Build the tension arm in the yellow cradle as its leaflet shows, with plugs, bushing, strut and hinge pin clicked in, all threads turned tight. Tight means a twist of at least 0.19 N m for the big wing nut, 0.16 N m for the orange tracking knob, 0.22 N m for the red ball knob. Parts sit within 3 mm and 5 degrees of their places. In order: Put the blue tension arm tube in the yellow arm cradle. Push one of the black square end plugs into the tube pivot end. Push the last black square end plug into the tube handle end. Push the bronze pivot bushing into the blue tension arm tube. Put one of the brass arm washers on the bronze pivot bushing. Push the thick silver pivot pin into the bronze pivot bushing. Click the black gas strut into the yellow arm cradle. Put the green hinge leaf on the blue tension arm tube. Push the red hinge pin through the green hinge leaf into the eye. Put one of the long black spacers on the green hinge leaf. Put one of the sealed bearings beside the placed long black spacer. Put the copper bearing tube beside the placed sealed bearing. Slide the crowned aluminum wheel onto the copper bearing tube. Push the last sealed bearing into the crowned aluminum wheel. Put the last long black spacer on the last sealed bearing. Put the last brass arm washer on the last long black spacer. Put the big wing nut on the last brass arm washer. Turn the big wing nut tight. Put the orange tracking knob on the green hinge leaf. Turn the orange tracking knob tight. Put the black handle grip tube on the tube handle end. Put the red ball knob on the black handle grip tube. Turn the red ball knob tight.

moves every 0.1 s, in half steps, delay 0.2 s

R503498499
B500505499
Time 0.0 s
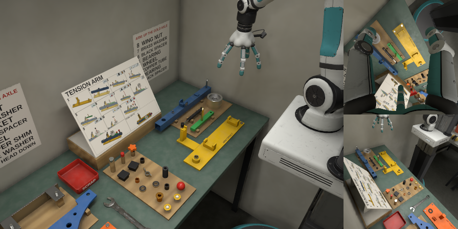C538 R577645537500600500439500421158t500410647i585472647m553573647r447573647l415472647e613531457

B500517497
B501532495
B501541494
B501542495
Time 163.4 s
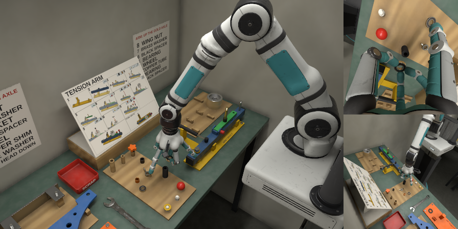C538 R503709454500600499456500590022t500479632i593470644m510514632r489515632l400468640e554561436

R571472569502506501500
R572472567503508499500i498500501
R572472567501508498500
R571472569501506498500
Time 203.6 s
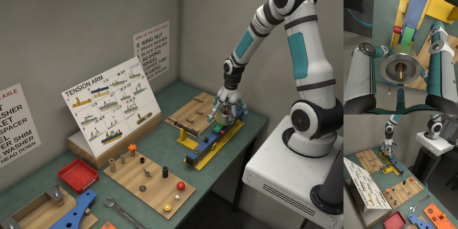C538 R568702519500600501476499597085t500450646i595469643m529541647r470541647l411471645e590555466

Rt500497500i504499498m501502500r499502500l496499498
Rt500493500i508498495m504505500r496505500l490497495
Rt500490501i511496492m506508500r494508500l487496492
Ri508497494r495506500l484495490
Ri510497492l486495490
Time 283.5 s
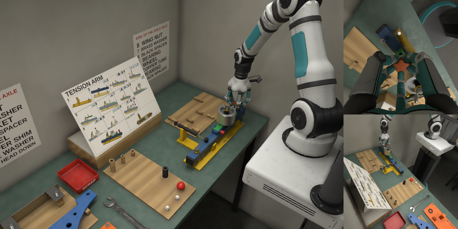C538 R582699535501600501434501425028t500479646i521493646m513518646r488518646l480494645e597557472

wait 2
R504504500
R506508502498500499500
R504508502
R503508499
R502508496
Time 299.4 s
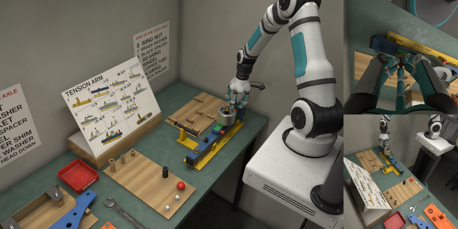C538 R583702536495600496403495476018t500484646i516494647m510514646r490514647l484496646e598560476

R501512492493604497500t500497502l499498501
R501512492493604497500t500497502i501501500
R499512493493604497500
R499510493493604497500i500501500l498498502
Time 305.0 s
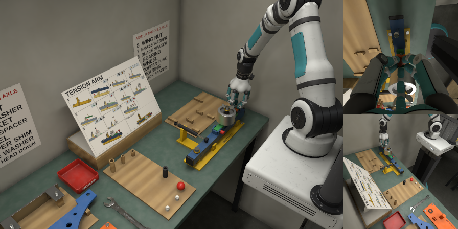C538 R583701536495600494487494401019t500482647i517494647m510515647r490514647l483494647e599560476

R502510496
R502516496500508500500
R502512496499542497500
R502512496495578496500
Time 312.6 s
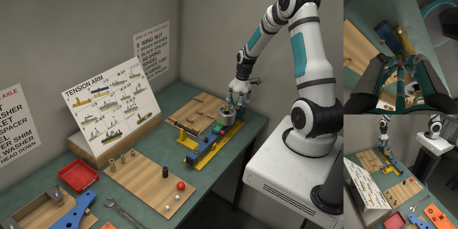C538 R583703536495600495433493426019t500482647i516495646m510514647r490514647l484496646e598561477

R500510494493604495500
R500510494493606495500
R500512494493606495500i501500501r500501500l500497501
R500512494493604495500t500502499
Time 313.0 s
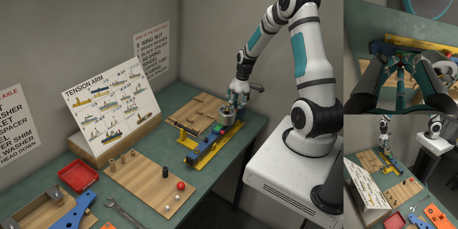C538 R583703536495600496400495496019t500482647i516494647m510514647r490513647l484496646e598561476

R500510494493604495500l499496501
R500510494493604495500t500502498r499502500l499496502
R500510494493604495500t500503498i501501500
R500510494493606497500r499502501
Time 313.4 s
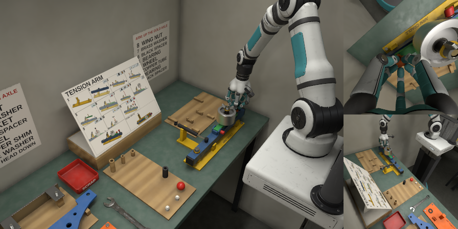C538 R583703536496600496427500568019t500481647i516494647m510514647r490513646l484495646e598561476

R499510493493606497500l498496502
R499510493493604495500t500499501
R499510493493604495500l498495503
R500510494493606495500m500501501r499502502
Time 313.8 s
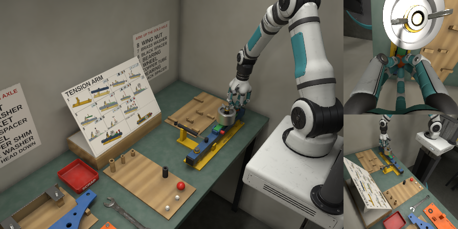C538 R583703536496600495497504600017t500484646i517495647m510513646r490514646l484496646e598561476

R500510494493606497500l498494502
R499510493494604498500i500500499
R499510493495604496500m500502501l497495502
R500510494493604495500r498501502
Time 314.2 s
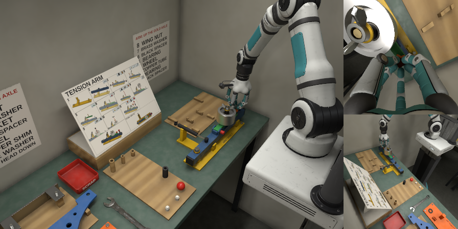C538 R583703536496600495570507572018t500483647i516494647m510513646r490514646l485494647e598561477

R500510494493604495500
R500510494493606495500i500500501r497501502l497498501
R499510493494606498500m500503502r497501502l497499501
R498510495494604498500
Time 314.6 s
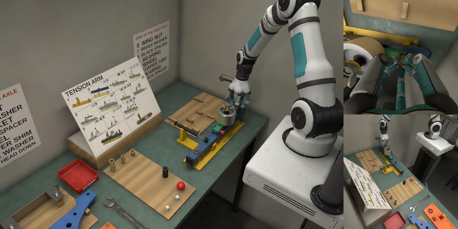C538 R583703536496600495600504501018t500483647i516495646m510513646r491514647l484492647e598561476

R499510493493604495500m500504502r496500501l498500500
R499510493493604495500i501500501l499501500
R499510493495598496500i502500501r496500501
R500502494496566498500l501502499
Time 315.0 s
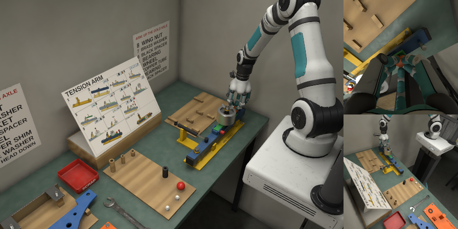C538 R583703536496600495571500429019t500483647i515495646m510513646r490515647l482492648e598561477

R500494494r499500500l502502499
R502492496499472502500i502500501m500504501r501500499
R501494498503426503500m500501500r502499499
R501498498504404506500i500500499m500498499r502500499
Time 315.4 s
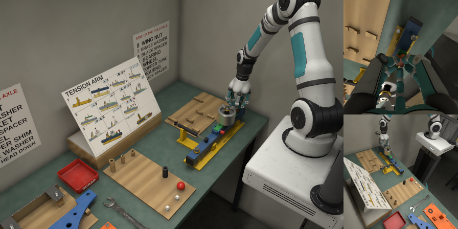C538 R583702536495600495542497409021t500483647i517495647m510516648r487514648l483494647e598560476

R501498498504398506500i499500500
R501498498504398506500
R501498498506398507500
R503498499506396507500
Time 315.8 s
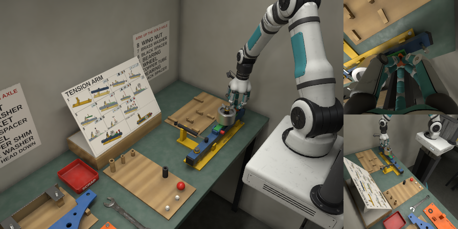C538 R583702536496600494592502460019t500483647i517495647m510515647r490514647l483494647e598560476

R503498497505396504500
R502498496505398504500
R499500497504398506500
R501500498504396506500
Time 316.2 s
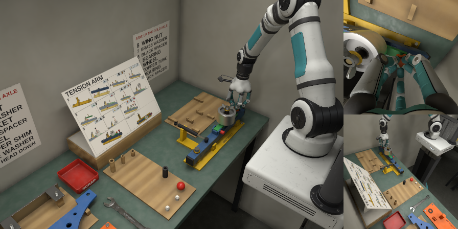C538 R583702536496600495593506537019t500483647i516495647m510515647r490514646l483494647e598560476

R503498499506396507500
R503498499506398507500
R501498498505398504500
R501498498505396504500
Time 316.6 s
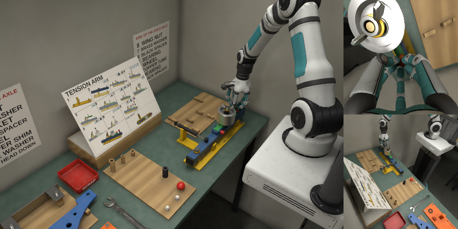C538 R583702536495600495538507592019t500483647i516495647m510515647r490514646l483494647e599560476

R501498498504396506500
R502498496504398506500
R501498498504398506500
R501498498507396505500
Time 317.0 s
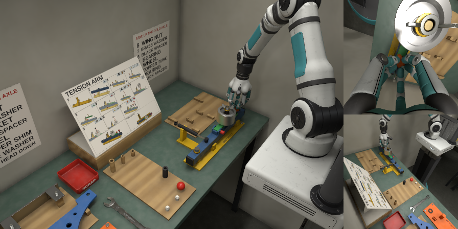C538 R583702536495600494461503592019t500483647i516495647m510515647r490514646l483494647e598560476

R501500498507396505500
R501498498504396506500
R501498498504398506500
R503498499505398504500
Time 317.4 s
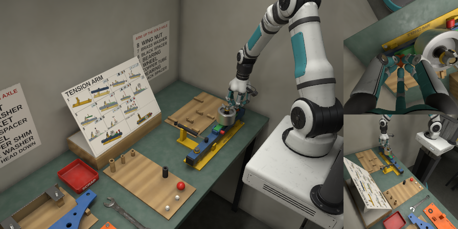C538 R583702536495600495407498536019t500483647i516495647m510515647r490514646l483494647e598560476

R502498496507396505500
R502498496506396507500
R501498498504398506500
R501498498505398504500
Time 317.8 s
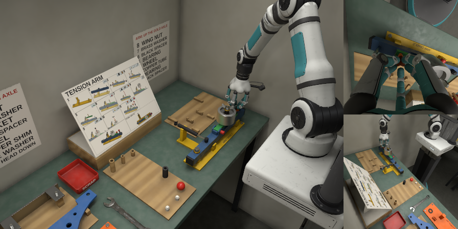C538 R583702536495600495409494459019t500483647i516495647m510515647r490514646l483494647e598560476

R501500498505398504500
R501498498504400506500
R501498498504428506500
R503498499503468503500
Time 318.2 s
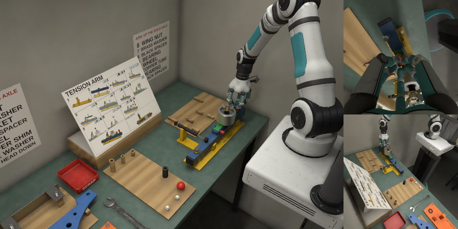C538 R583702536496600494464493407019t500483647i516495647m510515647r490514646l483494647e598560476

hold
hold
R501500498
R502508496
R500516496501508498500
